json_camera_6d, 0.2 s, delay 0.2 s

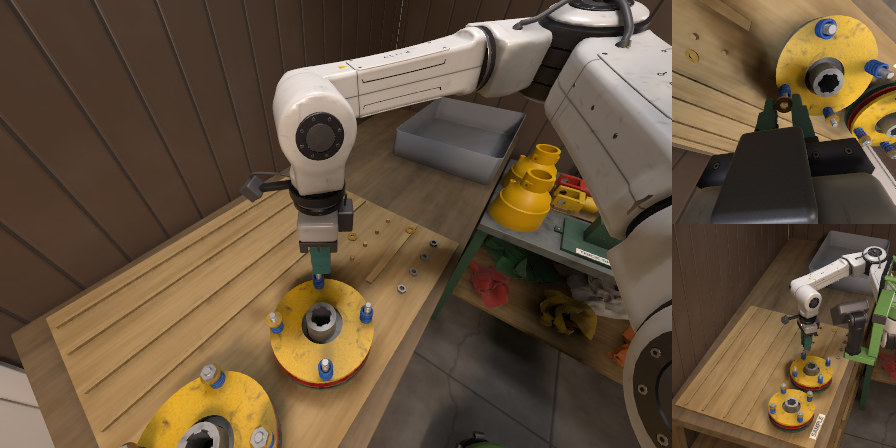R -23 57 408, 0 72 70, 2 70 -72, 23. Base. Camera 1300, 0 -72 -70
{"arm": {"position": [-0.023, 0.057, 0.408], "rotation": [1.000, -0.015, 0.016, 0.022, 0.698, -0.716], "gripper": 0.023}, "base": [0.000, 0.000, 0.000]}

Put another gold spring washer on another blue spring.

{"arm": {"position": [-0.025, 0.060, 0.411], "rotation": [1.000, -0.014, 0.017, 0.022, 0.696, -0.718], "gripper": 0.021}, "base": [0.000, 0.000, 0.000]}
